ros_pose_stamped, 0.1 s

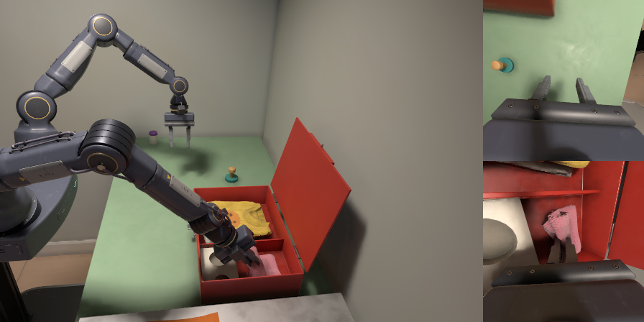R 719 -247 56, 64 0 -77, 77 0 64, 8. L 518 276 168, 0 -28 -96, -100 0 0, 51. Base. Camera 510 -936 815, 18 84 -51, 98 -17 7
right_pose: {position: {x: 0.7192, y: -0.2471, z: 0.0558}, orientation: {x: 0.664, y: 0.666, z: 0.239, w: 0.242}}
right_gripper: {position: 0.0081}
left_pose: {position: {x: 0.5183, y: 0.2760, z: 0.1678}, orientation: {x: 0.701, y: -0.699, z: 0.098, w: 0.098}}
left_gripper: {position: 0.0508}
base: {forward: 0.0000, left: 0.0000, turn_left: 0.000}

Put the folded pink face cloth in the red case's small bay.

right_pose: {position: {x: 0.7196, y: -0.2454, z: 0.0460}, orientation: {x: 0.669, y: 0.671, z: 0.225, w: 0.227}}
right_gripper: {position: 0.0043}
left_pose: {position: {x: 0.5184, y: 0.2762, z: 0.1679}, orientation: {x: 0.701, y: -0.699, z: 0.099, w: 0.099}}
